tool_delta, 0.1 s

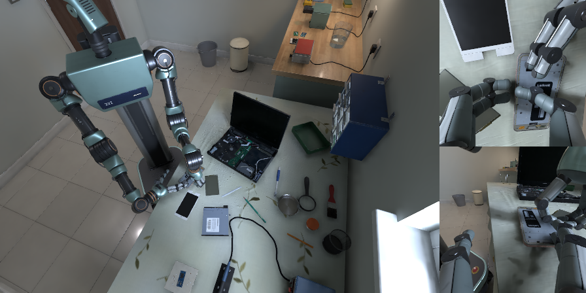R -291 1038 567, 61 23 76, 79 -12 -60, 126, tips 0 -75 146, 12 74 147, -12 74 146. L -184 1047 543, -11 99 3, -79 -11 60, 5, tips 0 12 130, 12 -11 130, -12 -11 130. Camera 1804, -4 80 60, 100 5 0

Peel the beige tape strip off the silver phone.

R490496502501498510500t500500500m500502500 L497498501500500500499t500498499i500500501m500500501
